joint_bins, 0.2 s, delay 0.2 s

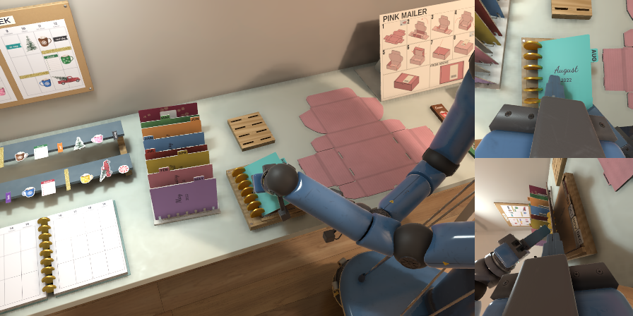R joints -36 -11 109 -76 -78 154, 479 -186 69, 75 -63 -20, -32 -7 -94, 1. L joints -33 40 64 28 -83 -52, 568 -228 75, 2 -57 -82, -100 -5 0, 0. Torso joints 588. Base. Camera 759 470 1035, -10 -64 -77, -99 12 3

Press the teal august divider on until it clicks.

128 128 128 128 128 128 0 128 128 127 128 128 128 0 128 128 128 128
